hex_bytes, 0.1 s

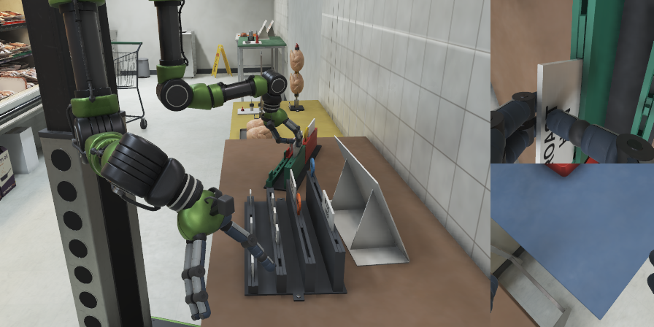R -24 408 537, 42 81 -40, -69 0 -72, 126, tips 0 -75 146, 12 74 147, -12 74 147. L 157 504 1455, 54 83 -12, -77 55 32, 0, tips 0 -11 134, 12 -23 150, -12 -23 150. Base. Camera 622, -1 37 93, 100 2 0

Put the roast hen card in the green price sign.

8008008008008008000008008008008008008008008008007FB8008098098257E6FF6800800800800800800800800800800800800
